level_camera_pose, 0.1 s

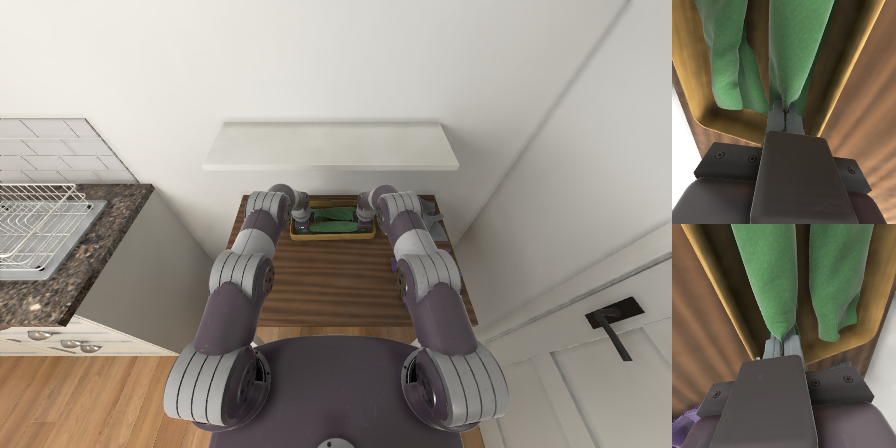R 109 815 619, 0 97 26, -1 -26 97, 7. L -127 817 615, 0 97 24, 0 24 -97, 6. Base. Head 0 52. Camera 844, 0 79 61, 100 0 0
R527704405500597526499474597007 L468704404500597524500524403006 B500500500 E500500

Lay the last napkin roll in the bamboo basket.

R527704405500597526499474597005 L468704404500597524500524403003
